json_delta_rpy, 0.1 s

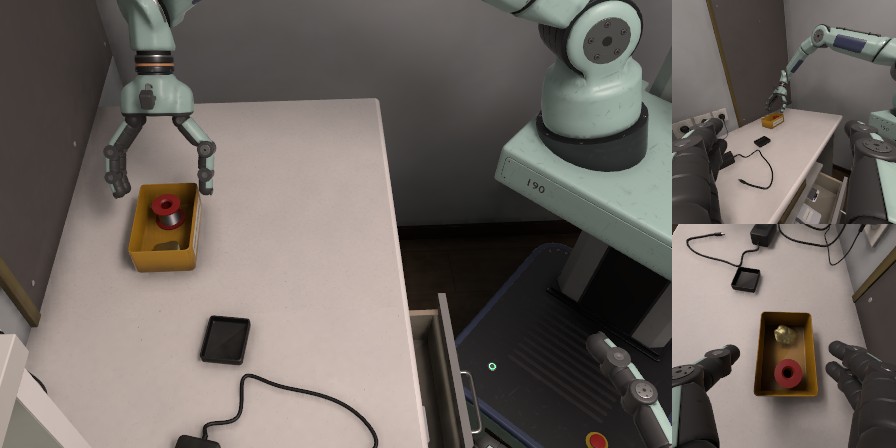R 587 -641 110, 44 40 -81, 68 -74 0, 116, tips 0 -70 177, 15 68 178, -15 69 179. L 589 34 284, -12 -99 -7, -99 13 -4, 152, tips 0 92 177, 15 -91 178, -15 -91 178. Camera 924 49 883, -47 -42 -78, -67 74 0

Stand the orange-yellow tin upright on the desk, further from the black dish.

{"right": {"position": {"x": -2.0, "y": -2.5, "z": -0.7}, "rotation": {"roll": 0.2, "pitch": -0.3, "yaw": 0.8}, "grip": 0.77}}
